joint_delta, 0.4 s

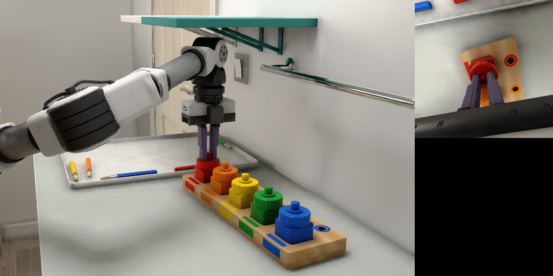R joints 60 108 -76 96 -70 101 -53, 729 -75 94, 0 0 -100, 100 5 0, 13. Torso joints 534. Base. Camera 355 -1025 402, 35 90 -26, 93 -36 1

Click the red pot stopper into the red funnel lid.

R499498498498502502500515 B500500500
